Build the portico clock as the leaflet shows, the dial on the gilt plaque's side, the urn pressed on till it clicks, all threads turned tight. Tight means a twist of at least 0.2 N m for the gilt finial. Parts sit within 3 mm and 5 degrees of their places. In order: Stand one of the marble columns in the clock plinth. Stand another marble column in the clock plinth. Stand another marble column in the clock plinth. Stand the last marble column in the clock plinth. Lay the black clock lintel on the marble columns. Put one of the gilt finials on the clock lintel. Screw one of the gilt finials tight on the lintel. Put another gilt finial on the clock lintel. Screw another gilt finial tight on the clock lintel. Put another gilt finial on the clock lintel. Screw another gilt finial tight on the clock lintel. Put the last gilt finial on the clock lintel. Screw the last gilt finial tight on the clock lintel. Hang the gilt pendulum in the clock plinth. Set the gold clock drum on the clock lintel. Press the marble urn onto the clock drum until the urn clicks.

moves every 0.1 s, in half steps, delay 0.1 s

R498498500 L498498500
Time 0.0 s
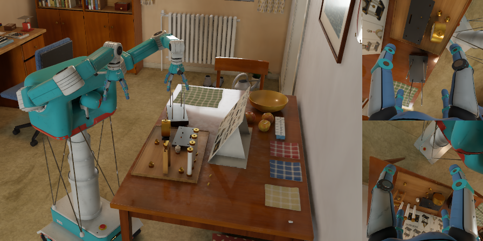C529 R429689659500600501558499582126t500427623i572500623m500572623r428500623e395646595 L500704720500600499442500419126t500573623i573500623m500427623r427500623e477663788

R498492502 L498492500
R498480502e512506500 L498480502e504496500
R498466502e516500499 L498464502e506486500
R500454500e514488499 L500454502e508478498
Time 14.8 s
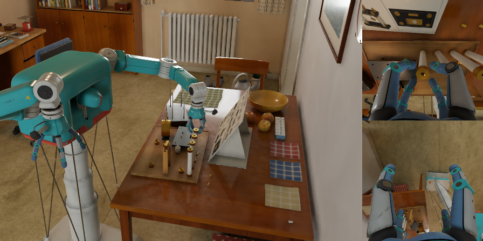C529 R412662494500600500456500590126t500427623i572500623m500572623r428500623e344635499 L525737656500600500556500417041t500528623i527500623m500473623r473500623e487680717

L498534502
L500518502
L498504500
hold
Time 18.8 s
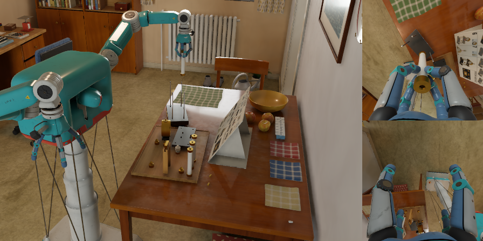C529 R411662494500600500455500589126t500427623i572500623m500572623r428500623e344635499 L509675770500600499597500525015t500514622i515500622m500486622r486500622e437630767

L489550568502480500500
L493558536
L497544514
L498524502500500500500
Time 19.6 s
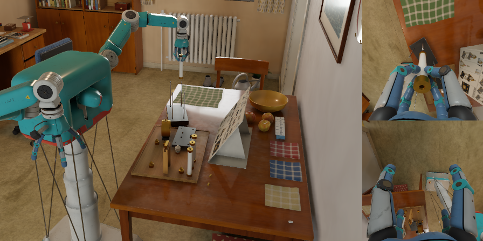C529 R412662494500600500455500589126t500427623i572500623m500572623r428500623e344635499 L508688779500600500594500534015t500514622i515500622m500486622r486500622e436630767

L502502502
L502506506
L502506508
L502506506
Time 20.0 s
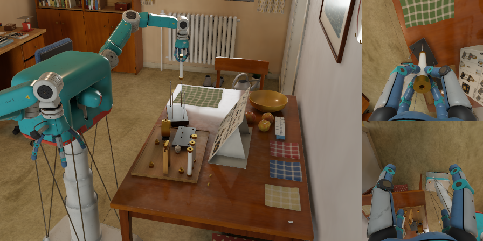C529 R412662494500600500455500589126t500427623i572500623m500572623r428500623e344635499 L508689780500600500594501534015t500514622i515500622m500486622r486500622e437631767

L502506506
L502506506
L502506506500500502500
L502506506
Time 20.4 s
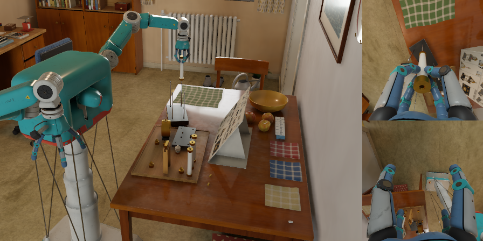C529 R411662494500600500455500589126t500427623i572500623m500572623r428500623e344635499 L509691781499600500594501534015t500514622i515500622m500486622r486500622e439632767

L502506504
L500506502
L500508500
L500508500
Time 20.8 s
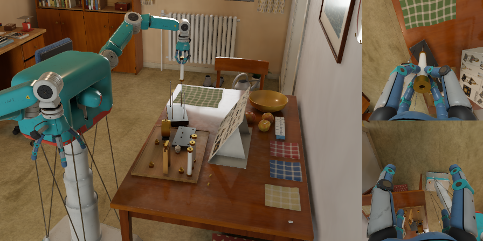C529 R411662494500600500455500589126t500427623i572500623m500572623r428500623e344635499 L509693782499600500594501534015t500514622i515500622m500486622r486500622e439633767

L498508502
L498508502
hold
L500500500
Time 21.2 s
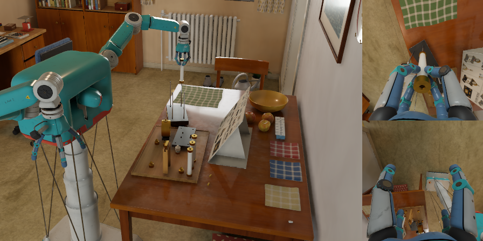C529 R411662494500600500455500589126t500427623i572500623m500572623r428500623e344635499 L509696782499600500594501534015t500514622i515500622m500486622r486500622e440634767

hold
hold
L498500500
L498518500m501517491
